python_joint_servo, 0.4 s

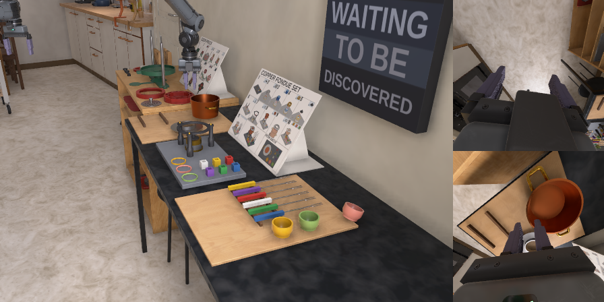R joints 34 58 -65 71 -57 -16 -117, 404 -476 150, 0 0 -100, 48 -88 0, 26. L joints -38 -7 14 134 35 -96 -20, 181 350 261, 0 0 -100, 50 -87 0, 94. Torso joints 648. Base. Camera -1086 -1457 633, 80 43 -41, 47 -88 1
right.servo_j([0.601, 1.011, -1.137, 1.234, -0.997, -0.286, -2.043])
right.gripper.move(0.026)
left.servo_j([-0.663, -0.117, 0.250, 2.331, 0.604, -1.683, -0.348])
left.gripper.move(0.094)
torso.move(0.648)
base.move(0.000, 0.000, 0.000)

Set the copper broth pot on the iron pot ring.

right.servo_j([0.605, 0.956, -1.162, 1.149, -0.960, -0.276, -2.114])
left.servo_j([-0.662, -0.119, 0.252, 2.331, 0.604, -1.683, -0.350])
